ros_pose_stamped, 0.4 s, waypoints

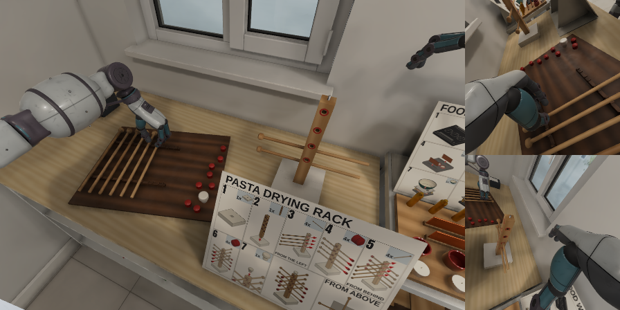R 706 -294 426, 1 0 -100, 78 63 1, 119, tips 21 -44 130, 30 160 131, 5 160 132. L 703 492 80, -3 20 -98, -16 97 20, 17, tips 21 -39 153, 34 -77 155, 9 -77 155. Base. Head 17 48. Camera 190 23 685, 64 19 -74, 29 -96 0
right_pose: {position: {x: 0.7060, y: -0.2941, z: 0.4257}, orientation: {x: 0.430, y: 0.903, z: 0.002, w: 0.003}}
right_gripper: {position: 0.1190}
right_thumb: {thumb_x: 0.0211, thumb_y: -0.0438, thumb_z: 0.1303}
right_index: {index_x: 0.0296, index_y: 0.1600, index_z: 0.1307}
right_middle: {middle_x: 0.0055, middle_y: 0.1599, middle_z: 0.1317}
left_pose: {position: {x: 0.7029, y: 0.4921, z: 0.0801}, orientation: {x: 0.080, y: -0.992, z: -0.099, w: 0.006}}
left_gripper: {position: 0.0168}
left_thumb: {thumb_x: 0.0212, thumb_y: -0.0394, thumb_z: 0.1531}
left_index: {index_x: 0.0341, index_y: -0.0767, index_z: 0.1545}
left_middle: {middle_x: 0.0089, middle_y: -0.0765, middle_z: 0.1545}
base: {forward: 0.0000, left: 0.0000, turn_left: 0.000}
head: {pan: 0.291, tilt: 0.835}

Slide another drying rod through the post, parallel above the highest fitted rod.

right_pose: {position: {x: 0.7059, y: -0.2946, z: 0.4255}, orientation: {x: 0.430, y: 0.903, z: 0.003, w: 0.002}}
right_thumb: {thumb_x: 0.0214, thumb_y: -0.0443, thumb_z: 0.1299}
right_index: {index_x: 0.0295, index_y: 0.1600, index_z: 0.1308}
left_pose: {position: {x: 0.6974, y: 0.4945, z: 0.0317}, orientation: {x: 0.078, y: -0.992, z: -0.103, w: 0.006}}
left_gripper: {position: 0.0166}
left_thumb: {thumb_x: 0.0212, thumb_y: -0.0392, thumb_z: 0.1531}
left_index: {index_x: 0.0341, index_y: -0.0769, index_z: 0.1546}
left_middle: {middle_x: 0.0088, middle_y: -0.0763, middle_z: 0.1545}
base: {forward: 0.0000, left: -0.0001, turn_left: 0.000}
